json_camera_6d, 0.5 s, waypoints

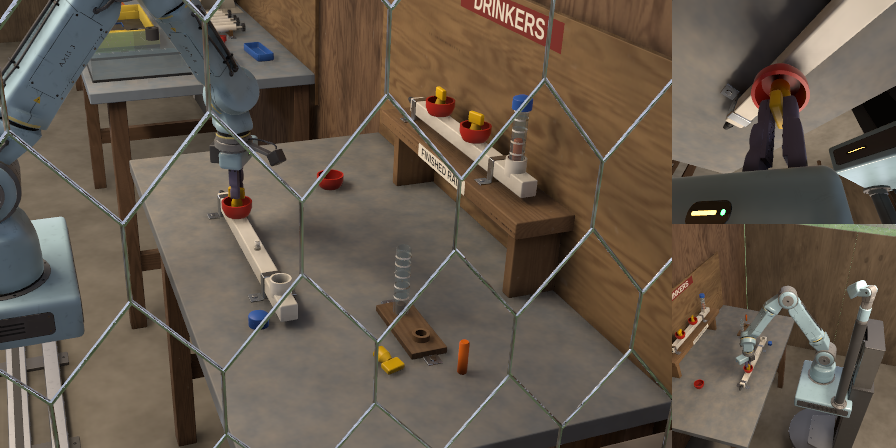R -188 -62 1691, 0 90 44, -24 43 -87, 9. Base. Camera 787, 1 -90 -44
{"arm": {"position": [-0.188, -0.062, 1.691], "rotation": [0.971, 0.107, -0.214, -0.239, 0.430, -0.871], "gripper": 0.009}, "base": [0.000, 0.000, 0.000]}

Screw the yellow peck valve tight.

{"arm": {"position": [-0.192, -0.064, 1.694], "rotation": [0.288, 0.423, -0.859, -0.958, 0.129, -0.258], "gripper": 0.005}, "base": [0.000, 0.000, 0.000]}
